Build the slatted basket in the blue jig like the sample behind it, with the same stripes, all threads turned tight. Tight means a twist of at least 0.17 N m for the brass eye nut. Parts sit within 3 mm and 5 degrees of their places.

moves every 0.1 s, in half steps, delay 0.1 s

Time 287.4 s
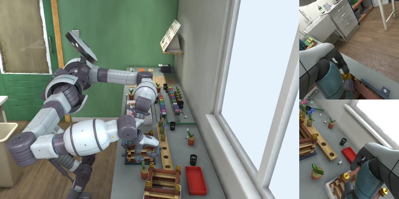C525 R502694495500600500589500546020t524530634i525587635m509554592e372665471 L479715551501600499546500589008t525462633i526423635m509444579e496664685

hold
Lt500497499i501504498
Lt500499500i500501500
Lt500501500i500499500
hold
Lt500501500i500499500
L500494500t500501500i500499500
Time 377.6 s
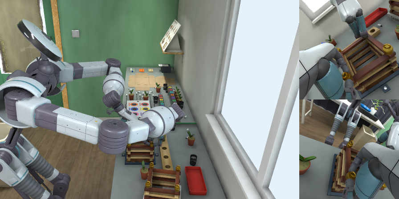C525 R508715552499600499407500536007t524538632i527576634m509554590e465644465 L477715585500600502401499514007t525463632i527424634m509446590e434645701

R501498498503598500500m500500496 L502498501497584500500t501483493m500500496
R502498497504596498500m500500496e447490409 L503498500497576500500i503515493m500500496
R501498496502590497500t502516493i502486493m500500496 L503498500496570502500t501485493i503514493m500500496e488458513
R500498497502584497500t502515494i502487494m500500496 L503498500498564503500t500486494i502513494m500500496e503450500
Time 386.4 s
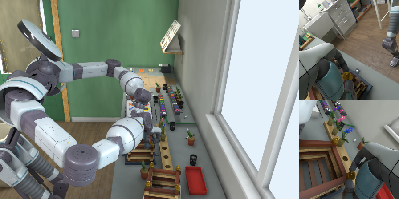C525 R509714551500600499564501577014t524534633i526581635m509556579e442650429 L477715583500600502534498594014t525466633i526419635m509444578e434646700

R502500501502436501500t500501500m500498509 L500500503497424498500t499500500m500502509
R500502503500436503500m500499509 L499500502497432498500m500501510
R500500503500432503500m500500507e528506533 L500498503500436497500m500500507
R500500503500426503500 L500500503500438497500i499499500m500500505
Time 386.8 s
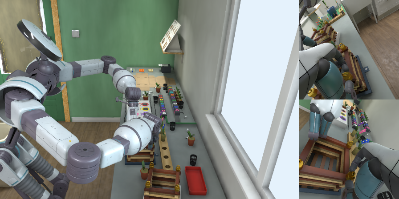C525 R509715552500600500522500597013t524534633i526582635m509554588e444650432 L477715584499600501479499598013t524466633i526418635m509446587e425643709

R500500503499422502500e541512555 L499500502500438497500m500500503
R498502503499416502500m500500501 L499500502498436499500m500500502
R498500503499410502500e551508577 L499498502500432497500
R498500503498406503500 L498500503501424498500
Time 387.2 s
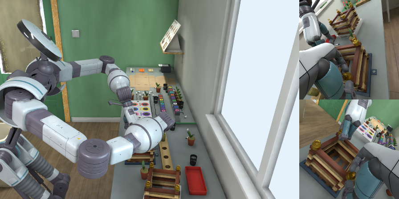C525 R509715552500600500466500594013t524534633i526582635m509554592e452652442 L477714584499600501437499578014t524466633i526418635m509446592e423645711

R498500503496404502500e554494592 L499500502501416498500
R498502503497402500500 L499502502501410498500
R497500500497398500500e546484593 L497500500502400497500
R497498500494404501500 L497498500502404497500
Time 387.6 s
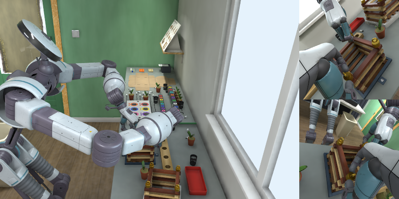C525 R509715552500600502413499549013t524535633i526582635m509554592e462653460 L477715585499600500404499529014t524466633i526417635m509446593e428653705

R497498500494424501500e530464567 L498498499504422498500
R497502500494450501500e521460543 L498502499504448501500
R500498500497476500500 L498500499504476498500
hold
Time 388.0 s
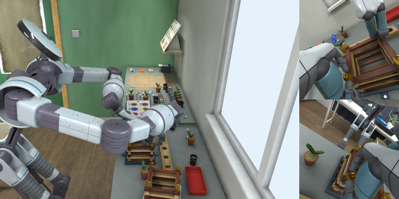C525 R508715552499600501400500495013t524535633i526582635m509554592e468646473 L477714585500600499404500473014t524466633i526417635m509446593e439661692

L500500500503500500500
R500498500498500499500 L500500500
R500500500498502499500t500503500i500497500 L500500500502502501500t500497500i500503500
R500500500498508499500t500505500i500495500 L498500499502508501500t500495500i500505500
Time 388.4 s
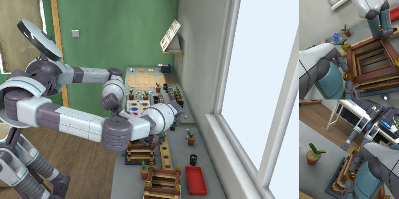C525 R508715552499600500400499492013t524535633i526582635m509554592e468646474 L477714585501600501405501470014t524466633i526417635m509446593e440661691

R502500501500514500500t500502500 L498500499502514501500t501500500
R500500500500522500500t500500499i500500499 L500500500499522502500t500500499i500501499
R500500500500542500500t501506497i501495497m500500498e488502469 L502500501499542502500t501495497i501504497m500500498e469476542
R503500500500574500500t501513494i502489494m500499496 L502500501499572502500t501488495i502510495m500501496
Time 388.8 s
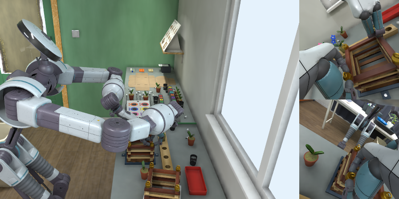C525 R508714552500600499400500502009t524536633i526578635m509554592e468646472 L476714584500600502402500480011t524465633i526422635m509446593e438660693

R503500500501596498500t502516493i503486493e466508418 L501498498497590500500t502484493i503514493e435458576
R501500498503602500500t502514495m500500496 L501498498497594500500t501485494m500500496
R502498497503602500500t502515494i503485493m500500496e451502405 L501498498497590500500t501484494i502515494m500500496
R502498497503600500500t502516494m500500496 L503498500496584502500m500500496
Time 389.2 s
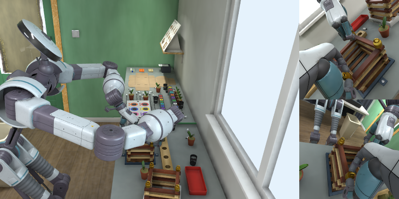C525 R509715553500600498420501561006t524539632i527577634m509553588e462648458 L477715584500600503408499538007t525462632i527423634m509447588e427652706

R501500496504596498500i502484493m500500496e445488410 L503498500496578502500t502484493m500500496e479462522
R500500497504592498500m500500496 L503498500496572502500m500500496
R500500497504588498500i502485493m500500496 L501500498498568503500t502486494i503513494m500500496e508466499
R501500498504578498500t502514494i502487493m500501497 L501500498499564502500t501487494i502512494m500499497
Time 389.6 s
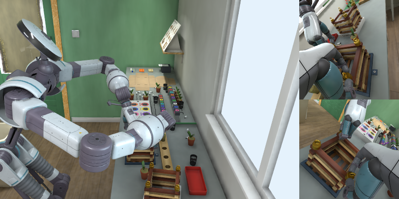C525 R509714552499600498479501598006t524539632i527577635m509554583e451645440 L477715584500600502444499583007t524462633i526424635m509446583e422645711

R500500497501568498500t502513495i502488494e473466463 L502500497499564502500t501487495m500499498e523484482
R498500499501564498500t502512495m500502498 L502500497500566503500t501488495i502511494m500498498e528508476
R500500500501562498500t502511496i502489495 L501498498500572503500i502511495e531544468
R497502500501560498500e483512480 L500500497500578503500t501489495i502510495
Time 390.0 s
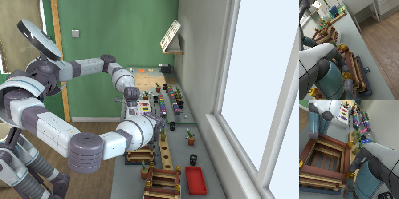C525 R509714552499600499532501595006t524539632i526577635m509555579e446638432 L477715584501600501488499599007t525462633i526424635m509445579e426643708

R497502500501562498500e482552484 L500500497500586503500
R498502499501568498500t502510496i502490495e486570495 L501498496502592501500
R498502499500576497500e492586507 L499498494502598501500
R498502499500584497500e503584522 L498498496502600501500
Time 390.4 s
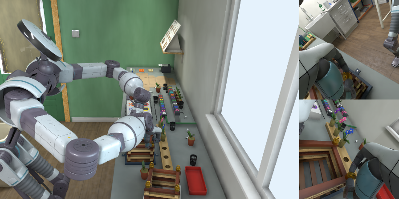C525 R509714551499600500572501570007t523539632i526577635m509556578e443646429 L477715583501600500548499588008t525462633i527423635m509444579e436649698

R498502499500578497500t502509497 L500498497503586502500
R498500499498562499500 L500498497503564502500
R499500502498538499500t502510496 L500498497503536502500
L498498499503514500500
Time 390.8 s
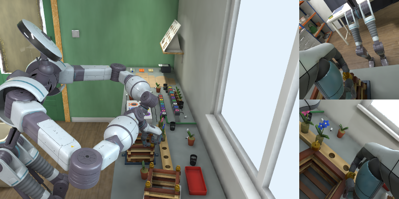C525 R509714551499600501597501522007t524539632i527577635m509556578e444658435 L477715583500600500590500544008t525462633i527423635m509444579e447651685

L500498500503504500500
hold
Rt502509497i501491496 Lt500491497i502509496
R500500500498496499500t501504499i501496499 L501498498500496500500t500496499i501504499
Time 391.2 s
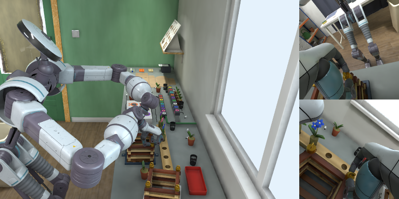C525 R509714551500600500599500516007t524539632i527577635m509556578e445659436 L476715583499600501592500538008t525462632i527423635m509444579e449651682

R500500500498490499500t500499500i501500500 L501498498500488500500t500501500i499500500
R500502500500464500500i500501500 L502500501501460498500i499499500
R502502501499432502500t500499500e476476465 L502500501501426498500
R502500501500418500500t500499500i499501500 L502500501500408500500t500501499i500499499
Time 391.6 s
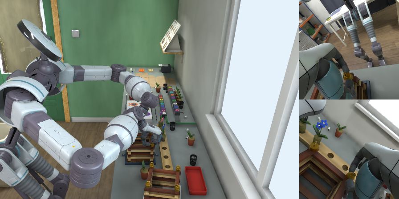C525 R509715551500600500596500528009t523537633i527578635m509556578e444658434 L477715583500600501587499550010t525463633i526422635m509444579e446651685

R502498501502420501500t500498500i500502499e488462476 L502498504498406499500t500502500i500498499e437492576
R502500501502426501500t500497500i500503499 L501500506498408499500t500503500i500497499
R504496501502432501500t500498500e504474498 L500500503498412499500i500498500
R502498501502434501500m500499504 L500500503498414499500t500501500i500498500m500501503
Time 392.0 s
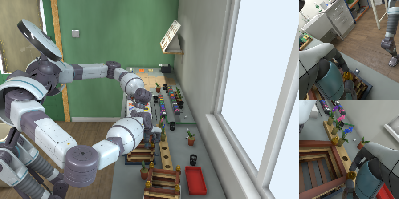C525 R509715551500600499565501576013t523535633i526581635m509556578e442651429 L477714583500600502536498593013t525465633i526420634m509444579e434650700

R502498501502434501500m500498508 L500498503498420499500t500499500m500500507
R502502501500432503500i500500501m500498509 L498500503497428498500i500499501m500500507e462482534
R500500503500426503500m500500508e526538539 L499500502500432497500m500500508e468498526
R499500504500416503500m500501506e531560555 L499500502500432497500t499500500m500501506
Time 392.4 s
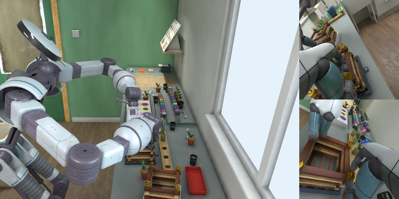C525 R509714552501600499522501598013t523534633i526582635m509554586e444651432 L477714584499600502479498598014t525466633i526418635m509445585e425647709

R499502504500410503500 L500500503500430497500m500501506
R498502503498406503500m499500502 L498502503500426497500
R499498504499404502500 L499500502500424497500
R498498503499402502500m500500501e555492590 L498500503501420498500
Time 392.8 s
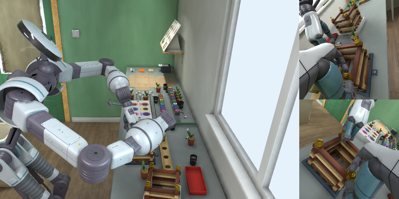C525 R509715552500600500458500591013t523534633i526582635m509554592e452660445 L477714584499600501433498574013t524465633i526418635m509446592e422650711

R498500503496402502500e555470590 L499500502501414498500
R499498502496400502500 L497500500502404497500
R497500500496398502500e547462589 L497502500502398497500e571548420
R497500500497414500500e538440567 L498500499504412498500
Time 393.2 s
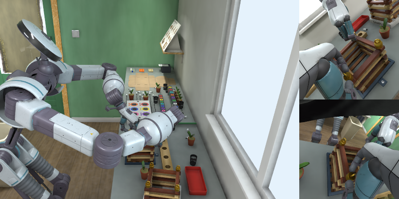C525 R509714552500600501409500541013t523534633i526582635m509554593e462657463 L477715585499600500402499520013t524466633i526418635m509446593e428658703

R500496500496436499500e528430550 L498498499504434498500
R498496499496464499500 L496498499504462498500t500500501
L497500500
hold
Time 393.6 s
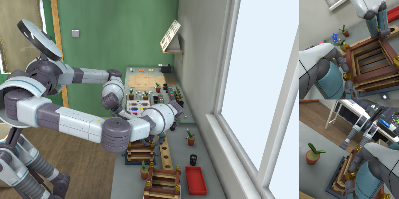C525 R508714552500600500400500493013t523534633i526582635m509554593e468646474 L476714585500600500404500471014t524466633i526418635m509446593e438664691

hold
R502502501499504502500t501501501i500498500 L503500500502506501500t501499500i500502500
R500502503499510502500t501504501i500495500e502498501 L501500498500512500500t500495500i500505500
R500502503500518500500i500495500 L500500500500520500500i500505500
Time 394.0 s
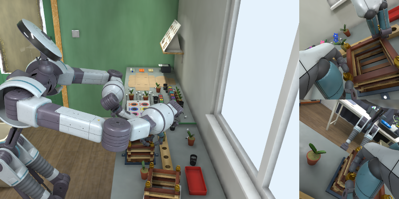C525 R508714552500600499400500494013t524534633i526581635m509554593e468646474 L476714584500600501404500472014t524466634i526418635m509446593e439664690

R502500501500532500500t500504500i500496500 L500500500500530500500t500500499i500500499
R503500500500562500500t500503498i501497498m500500499e483508455 L503500500500558500500t501497498i501502498m500500499
R501500498501588498500t501510495i502491495m500500496 L503500500499584502500t501491495i501509495m500500496
R501498498503600500500t502515493i503485492e460508409 L502498501499594502500t502484493i503515493e435454576
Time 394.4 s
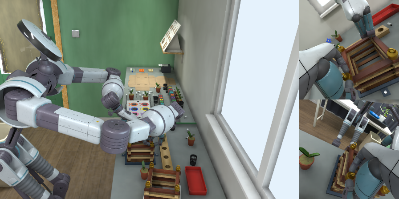C525 R509715553499600498402500521008t524537634i526577636m509554592e467647470 L477715584500600502400500497010t524464633i526421634m509446592e434661697

R501498498503602500500t502515493m500500496 L502498501497594500500m500500496
R504498498503600500500t502517493i502484493m500500496e448500405 L503498500496586502500t501483493i503515494m500500496
R502498497504598498500t502516494i502485493m500500496 L503498500496580502500m500500496
R502498497502594497500t502515494m500500496e447484417 L503498500496574502500i502515493m500500496e488464516
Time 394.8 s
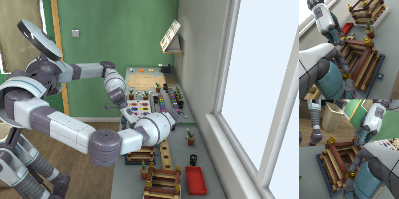C525 R509715553499600498441501581007t524538633i526576635m509555587e458648451 L477715584500600503420498560007t525462633i527424634m509446587e423653709

R500498497502588497500t502514494i503486493m500500496 L503500500498570503500t501484493i502514493m500500496
R500498497502582497500t502512495i502488494m500500496e459470440 L503500500498568503500t501486493i502513493m500500496e515464493
R501498498503574500500t502511496i502489495m500500496 L504500498498568503500t500487494i501512494m500500496
R501498498503568500500t502510496i502490495m500501497 L504500498500568503500i501511494m500499497
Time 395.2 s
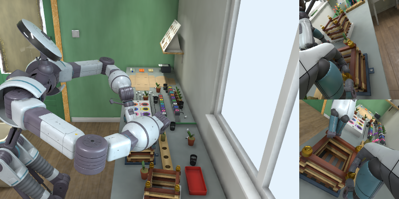C525 R509715552499600499503501600007t524538633i526576635m509555582e449644436 L477715584501600502461499592007t525462633i527424635m509445582e423646710

R498498499502564497500t502509496 L502500497500572503500t500488495i502511495
R497500500500560497500i502491495e484492481 L502500497500576503500i502510495
R497500500498560499500t502508497e485530487 L502500497500582503500
R498500499501564498500i501491496e486560492 L501500496500588503500t499489495
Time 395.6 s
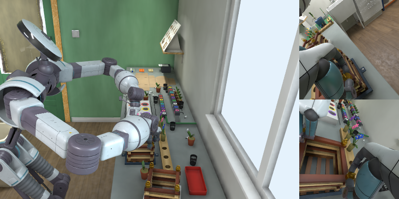C525 R509715552499600499549501587007t524538633i527576635m509556579e444639431 L477715584501600501513499599008t526462633i527424635m509445579e429647705

R498500499501572498500t502509497e490574500 L501500496500592503500e565510428
R497500500500582497500e500582517 L501500496502596501500
R497500500498582496500 L499498494503590502500
R497500500498568496500 L499498494503574502500
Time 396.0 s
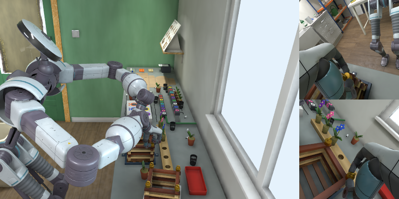C525 R509715551498600500586501550008t524538633i526576635m509556579e443654431 L477715583501600500572499570008t526462633i527423635m509444579e441649692

R499498502498548499500 L501498496502550501500e535494452
R499498502498524499500 L501500498503522500500
L501500498503506500500
hold
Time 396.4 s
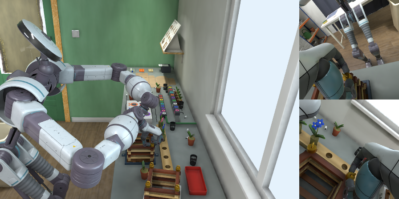C525 R509715551499600501599501516008t523538633i526576635m509556579e445659436 L476715583500600500592500538008t526462633i527423635m509444579e448649683

hold
L500500500500500500500
hold
hold
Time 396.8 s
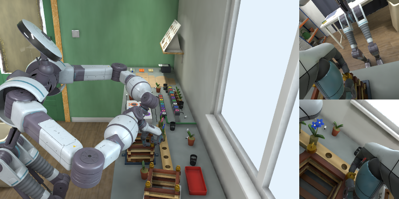C525 R509715551499600500599500516007t524538633i526576636m509556579e446659436 L476715583500600500593500538008t525462633i527423635m509444579e448649683

hold
L500500500500500500500
hold
Rt503508497i502492496
hold
Rt502506498i501494497 Lt500492497i502508496
R500498503500494500500t500502499i500498499 L501500498501496498500t500497499i501503499
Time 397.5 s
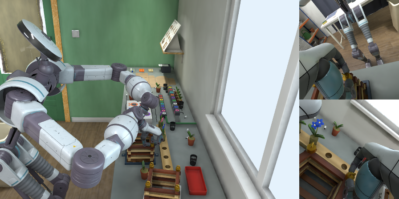C525 R509715551499600500599500516008t524538633i527576635m509556579e446659436 L476715583500600500593500538008t525462633i527423635m509444579e448649683

R500498503500484500500t499500500i499500500 L502498497503484500500t500501500i499500500
R500500503499456502500t500499500i500501500 L502498497503452500500i499499500
R503500502499428502500e479476467 L503500500501420498500t500501500e454498563
R503498502500416500500t500499500i500501500 L502500504500404500500t500501500i500499500
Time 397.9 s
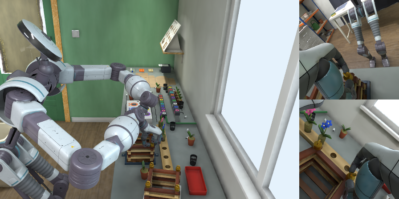C525 R509715552499600499593502538010t524536633i526578636m509556579e444658434 L477714583500600502581499559010t525464633i526422635m509444579e446650686

R502498501501416498500t500497500i500503499e491452479 L502500504498398499500t500503500i500497499e431488581
R502498501503422500500t499496501i499503500e506426492 L502500504498402499500t500503500
R506498499502430501500t499497500e512436501 L502498504497410498500t500501500i500498500m500500501
R503500500502434501500t500500499i500502500m500499505 L500500503497418498500i500499501m500501506
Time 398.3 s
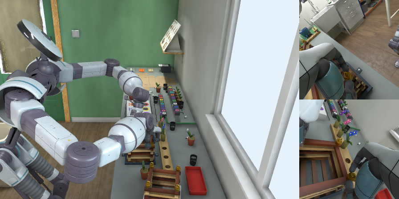C525 R509714552500600499556501583015t524533634i526581635m509556579e443647430 L477714583499600503522497598014t525466633i526419634m509444579e434647701

R502500501502434501500m500498509 L499500502497426498500t499499500m500500507
R502500501500434503500t501502500m500498509 L499500502498432499500t499500500m500500507
R502500501500428503500m500500507 L499500502500436497500m500500507
R500502503500422503500m500501505e536522549 L499500502500436497500m500501506e479514515
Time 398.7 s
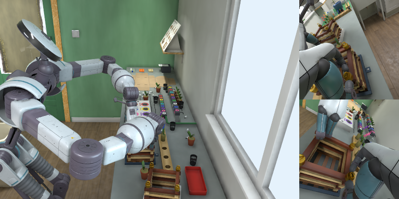C525 R509714552500600500510500599014t524534633i526582635m509553588e446647433 L477714584499600502469498595014t524466633i526418635m509445587e425644709

R499502504499416502500 L499500502498436499500m500500504
R498500503499412502500m500500502 L498500503500432497500m500500502
R498500503498408503500e553506583 L498500503500428497500
R498500503498404503500 L499500502501422498500m500500501
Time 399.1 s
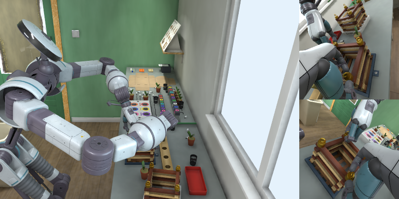C525 R509715553500600501450499587013t524534633i526582635m509554592e454652445 L477714584499600501428499569013t524466633i526418635m509446592e422648711

R498498503497402500500e550492594 L499500502501414498500e538534461
R496502502497400500500 L497502500502404497500
R497498500497398500500e542482592 L497500500502398497500e571544420
R497500500494414501500e535476578 L498500499504412498500
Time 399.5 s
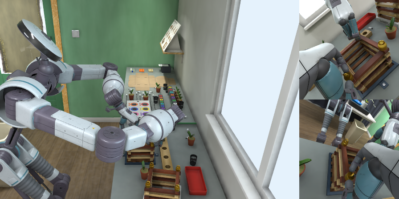C525 R509715553500600502405499532013t524534633i526582635m509554592e463651463 L477714585499600500401499510014t524466633i526418635m509445593e429655704

R500498500494436501500e526458556 L498498499504436498500
R498500499496464499500 L496500499503464500500
hold
R498500499497498500500 L498502499504498501500
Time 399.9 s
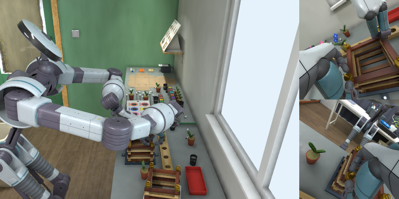C525 R509714553500600500400500493013t524534633i526582635m509554592e468645474 L476714585500600500404500470014t524466633i526418635m509445593e439662692

hold
hold
R500500500500504500500t500501500i500499500 L502500501500504500500t500498500i500501500
R500500500500510500500t500504500i500495500e499496494 L500500500498510499500t500495500i500505500
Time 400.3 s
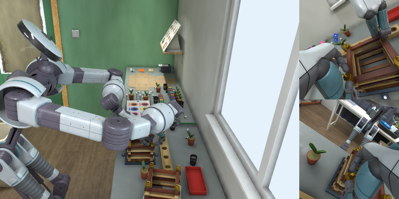C525 R508715553499600499400499493013t524534633i526582635m509554592e469645475 L476714584500600501404500471014t524466633i526418635m509445593e440662690

R500500500500520500500e497496488 L500500500498520499500t500499500
R501500498501532498500t500504500i501495500 L500502500500532500500i499500500
R501502498501560498500t500501499i500498499 L502502501500558500500t501496498i501502498m500500499e457470555
R502502497500588500500t501508496i501492496m500500497e468510425 L503502500499584502500t501489495i502509495m500501496
